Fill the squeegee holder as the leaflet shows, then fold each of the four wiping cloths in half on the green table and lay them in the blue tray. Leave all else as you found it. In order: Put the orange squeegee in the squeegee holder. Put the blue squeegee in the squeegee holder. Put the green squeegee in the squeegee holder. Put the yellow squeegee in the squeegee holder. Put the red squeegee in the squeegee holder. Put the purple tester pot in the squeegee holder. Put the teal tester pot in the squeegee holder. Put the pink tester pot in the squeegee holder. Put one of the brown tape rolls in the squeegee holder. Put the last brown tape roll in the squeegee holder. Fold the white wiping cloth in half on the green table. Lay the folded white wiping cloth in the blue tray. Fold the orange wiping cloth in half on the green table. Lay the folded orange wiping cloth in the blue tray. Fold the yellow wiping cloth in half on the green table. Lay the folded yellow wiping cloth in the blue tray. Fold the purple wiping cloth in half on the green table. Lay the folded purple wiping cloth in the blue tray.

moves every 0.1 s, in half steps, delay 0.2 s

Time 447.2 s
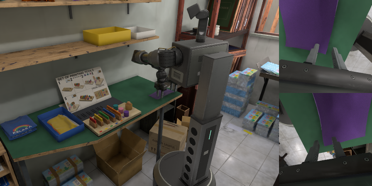C527 R590721692500600500431500573035e636620717 L554721658500600500569500427036e504623641

R498514501 L498512501
R498512501 L499512503
R500512500 L501510502
R500508500 L500508500
R500506500 L500504500
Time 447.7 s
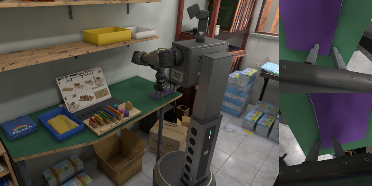C527 R589724693500600500431500573035e635622716 L553724659500600500569500427036e504624640

hold
R500500500
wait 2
R500500500
R500502500 L500502500
R500504500 L500504500
R500506500
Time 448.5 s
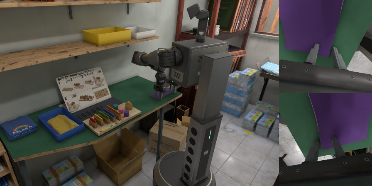C527 R589725693500600500431500572035e635623716 L553725659500600500569500427036e504625640

R500506500
R500506500 L500504500
hold
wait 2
L500504500
hold
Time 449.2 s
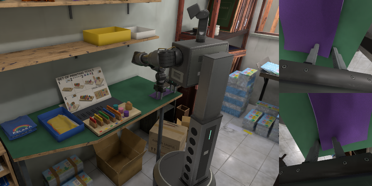C527 R589726693500600500431500573035e635623716 L553725659499600500569500427036e504626640

hold
R500504500499500498497 L500504500500500500497
hold
L498504501
R500504500497500499497 L499504498499500498497
hold
R502506499498500501497 L501504497497500499497
hold
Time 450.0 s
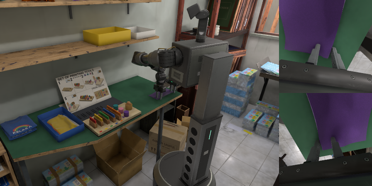C527 R589726693500600500431500573030e635623716 L553725659499600501569501427031e504625640

R504504499499500498497 L501504497497500499497
hold
R502506499499500498497 L501504497499500498497
hold
R502506499498500501497 L501506497500500500497
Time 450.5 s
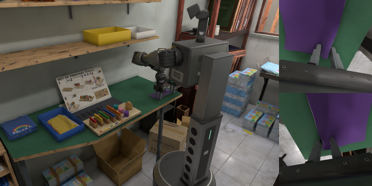C527 R589726693500600500431500573025e635623716 L553725659499600500569500427026e504625640

hold
R502504499500500500497 L500504500499500498497
R502504499499500498500
R500506500499500498497 L501504497497500499497
hold
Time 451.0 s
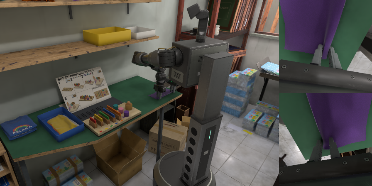C527 R589726693500600500431500573019e635623716 L553725659499600500569501427018e504625640

R501506502500500500497 L501506497500500500497
R501504502
R501504502500500500497 L502504499499500498497
R501506502
R501506502500500500497
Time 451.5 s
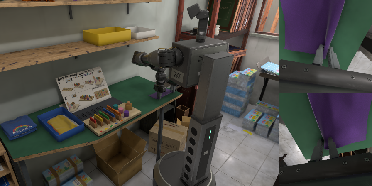C527 R589726693500600500431500573016e635623716 L553725659499600501569501427014e504626640

L500506500
R501504504500500500497
L500504500
R501506502500500500497
hold
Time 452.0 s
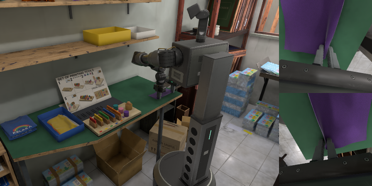C527 R589726693500600500431500573010e635624716 L553725659499600500569501427012e504626640

R503506501499500498497
hold
hold
R503504501
L500506500
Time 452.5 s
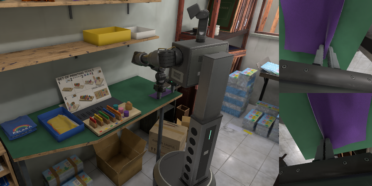C527 R589726693501600500431500573002e635624716 L553725659500600500569500427012e504625640

R501506502500500500507
L500504500
L498504501
R501506502498500501507
hold
R499506503 L499506503
R500506504
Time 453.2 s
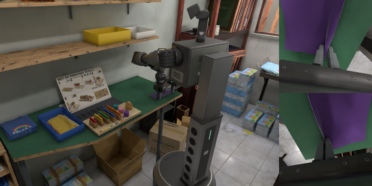C527 R589726693500600500431500573003e635624716 L553725659500600500569500427012e504625640

L497504503
hold
R498506505
hold
L497506503
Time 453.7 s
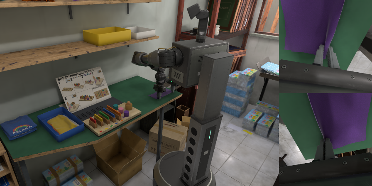C527 R589726693500600499431500573003e635624716 L552725659500600500569500427012e504625640

hold
R498506505
L495504504
R496506506
L495506504
R497504508
hold
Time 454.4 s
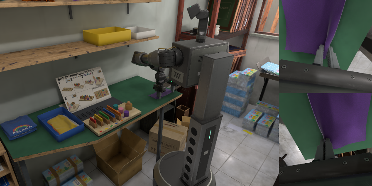C527 R589726693500600499431501573003e635624716 L552725660500600500569500427012e504625640

R496506506
R498506505 L495504504
hold
hold
R496506506 L496506501
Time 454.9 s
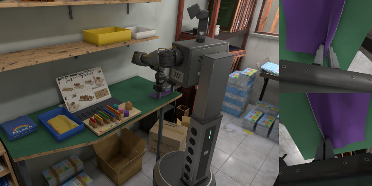C527 R589726694500600499431501573003e635624716 L552725660500600500569500427012e504625640

hold
R496504506 L495506504
hold
R496506506
hold
hold
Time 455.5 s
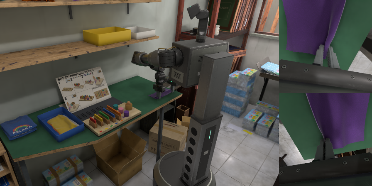C527 R588726694500600499431501573003e635623716 L552725660500600500569500427012e504625640

R498506505500500500490 L491504506500498500494
L490504508500498500494
R498504505 L489504511501500502494
R498502505 L488502509501500502495
L490502506501500502495
R498500505 L491502506
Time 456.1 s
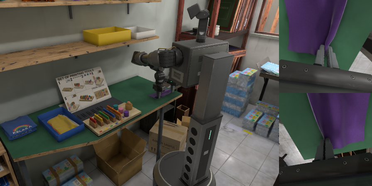C527 R588726694500600499431501573002e634623716 L551725661500600500569500427009e503625640

L494504502
hold
hold
R501496502 L494498502
R499490503502502499500 L493492503
R498482505 L491484504
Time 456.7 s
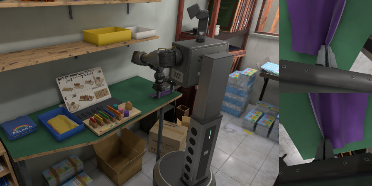C527 R588725694500600499431501573002e634623716 L551725662500600500569500427004e503625640

R495476504502502499500 L491478504500502500500
R495468504 L493470503500504500500
R495462504500504500500 L493464503498504501500
R496454501500504500500 L492456501498504501500
R496450495500506500500 L490450497500504500500
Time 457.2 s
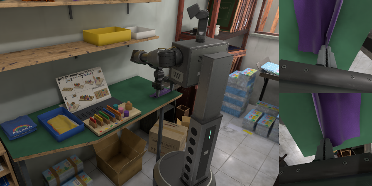C527 R587721695500600500432500574002e634620716 L549721663500600500568500426003e502621640

R496444484502506499500 L492444490500506500500
R498442473502508499500 L489440483500508500500
R498436467500508500500e481446501 L489436478498508501500
R499434464499508498500e473432498 L491434476498508501500
R500432466499508498500e473428496 L491432476500508500500e486424497
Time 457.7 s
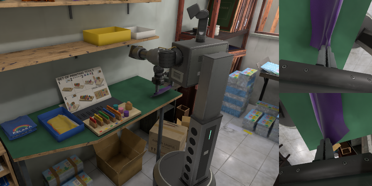C527 R586708693500600501436499577002e634612718 L547708661500600500564500423003e498612640

R498432467499508498500e484458498 L489430477500508500500e487416494
R496432467500508500500e477428492 L487430477498508501500e487426490
R495428470500508500500e473412485 L488428481498508501500e486436486
R495430472499508498500e480418486 L486432482500508500500
R495432472499508498500e489442489 L486434482500506500500
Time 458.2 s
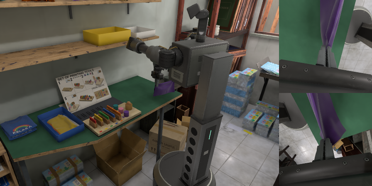C527 R585691684500600501442499581002e629597717 L545691656500600500559500419003e494595638

R495438476500506500500e490446487 L488438485500506500500
R496446478500504500500e489442483 L491444488498506501500e493440483
R497454482499504498500e488440481 L492454490498506501500e500436483
R497462486499504498500e493450483 L493462492e499446486
R496472489500504500500 L494472491500502500500e497466486
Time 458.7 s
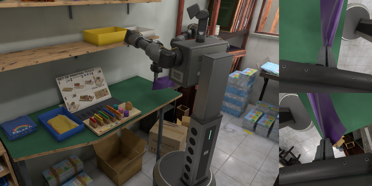C527 R583675678500600501446499584002e625580713 L542675652500600500554500416003e490581633

R497480493 L496478495500502500500
R499490496
hold
hold
hold
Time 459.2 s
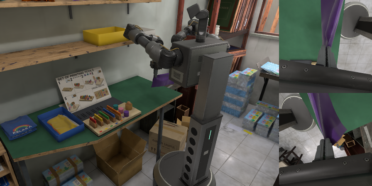C527 R583668675500600501448499585002e624572711 L540668650499600500552501415003e490572630

hold
hold
hold
hold
hold
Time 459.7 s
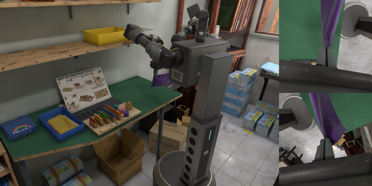C527 R583668675500600501448499585002e623572711 L540668651499600500552500415003e490572630

hold
hold
hold
hold
hold
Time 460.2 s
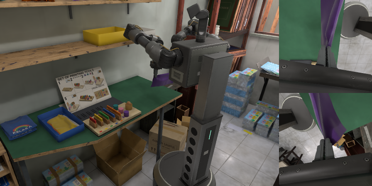C527 R583668675500600501448499585002e624572711 L540668651499600500552500415003e490572630

hold
B500500504
B499500510
L499498498 B499500517
B498500523
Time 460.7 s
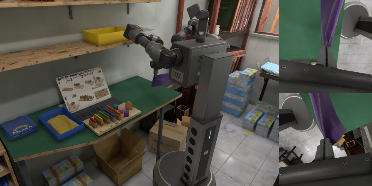C527 R583668675500600501448499585002e623572711 L540668650499600500553500415003e490572630

B498500530
B497500535
L499500498 B497500541
B497500547
R499498498 B496500552
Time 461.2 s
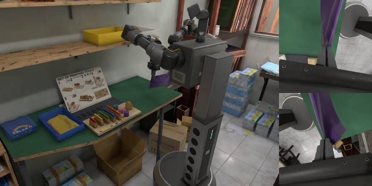C527 R574668671500600501440499580002e611572710 L534668642499600500560500420003e486572617

B496500556
L499500498 B496500562
B495500566
L499500498 B494500570
B495500573
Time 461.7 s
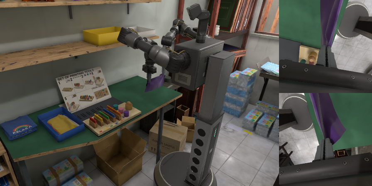C527 R558668660500600501425499567002e586572706 L524668624499600500575500434003e482572590

B495500577
R499500498 B494500579
B494500582
B494499585
B494499585
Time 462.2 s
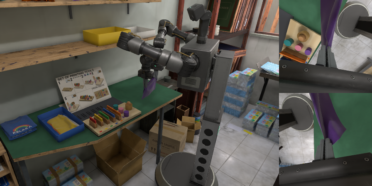C527 R539668640500600501410500544002e554572691 L517668595500600500590500457003e486572551

B493499585
B493499586
B494499586
B494499585
B494499585
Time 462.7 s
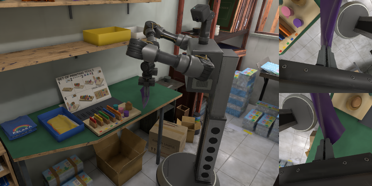C527 R526668610500600501401500513002e524572664 L519668562500600500599500488003e503572510

B494499582
B494499580
B494499578
B495499575
B495500571
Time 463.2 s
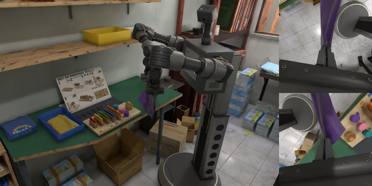C527 R522668579499600501402500482002e504572630 L531668531500600500598500519003e532572477

B495500568
B496500564
B496500559
R499500503 B496500555
B496500549
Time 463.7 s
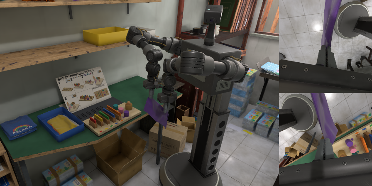C527 R527668553499600500410499456002e496572597 L548668509500600500590500544003e563572457

B497500544
B498500538
R499500503 B498500533
L498500501 B498500526
B498500519
